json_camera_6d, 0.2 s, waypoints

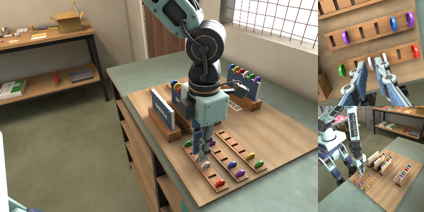R 106 114 532, 7 82 56, 40 49 -77, 17. Base. Camera 457, -7 -82 -56
{"arm": {"position": [0.106, 0.114, 0.532], "rotation": [0.912, -0.281, 0.298, 0.403, 0.492, -0.772], "gripper": 0.017}, "base": [0.000, 0.000, 0.000]}

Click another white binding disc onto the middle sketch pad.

{"arm": {"position": [0.107, 0.124, 0.538], "rotation": [0.912, -0.281, 0.297, 0.403, 0.492, -0.772], "gripper": 0.017}, "base": [0.000, 0.000, 0.000]}
